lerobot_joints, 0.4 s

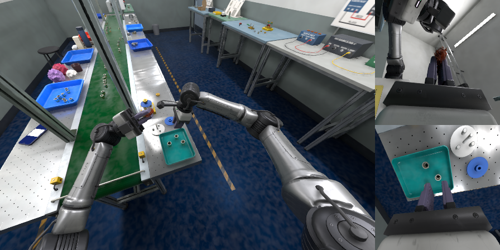R joints 62 48 -51 100 -99 90 -25, 560 -251 131, 16 32 -93, 93 -36 3, 21. L joints 61 4 -52 68 -28 60 39, 552 -130 277, -34 -87 35, 58 10 81, 8. Torso joints 206. Base. Head -38 50. Camera 220 -48 591, 50 -40 -77, -62 -79 0
{"right_j1.pos": 61.8, "right_j2.pos": 48.0, "right_j3.pos": -51.3, "right_j4.pos": 100.2, "right_j5.pos": -98.9, "right_j6.pos": 89.6, "right_j7.pos": -25.1, "right_grip.pos": 22, "left_j1.pos": 61.2, "left_j2.pos": 4.3, "left_j3.pos": -52.0, "left_j4.pos": 68.3, "left_j5.pos": -27.5, "left_j6.pos": 60.0, "left_j7.pos": 38.7, "left_grip.pos": 8, "t1.pos": 206.5, "forward.pos": 0.0, "left.pos": 0.0, "turn_left.pos": 0.0, "pan.pos": -38.1, "tilt.pos": 50.1}

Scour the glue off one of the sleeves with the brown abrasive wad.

{"right_j1.pos": 65.0, "right_j2.pos": 41.8, "right_j3.pos": -62.0, "right_j4.pos": 94.3, "right_j5.pos": -107.7, "right_j6.pos": 100.7, "right_j7.pos": -23.3, "right_grip.pos": 40, "left_j1.pos": 61.1, "left_j2.pos": 4.3, "left_j3.pos": -52.0, "left_j4.pos": 68.3, "left_j5.pos": -27.5, "left_j6.pos": 59.9, "left_j7.pos": 38.6, "left_grip.pos": 1, "t1.pos": 206.6, "forward.pos": 0.0, "left.pos": 0.1, "turn_left.pos": 0.0, "pan.pos": -38.0, "tilt.pos": 50.1}
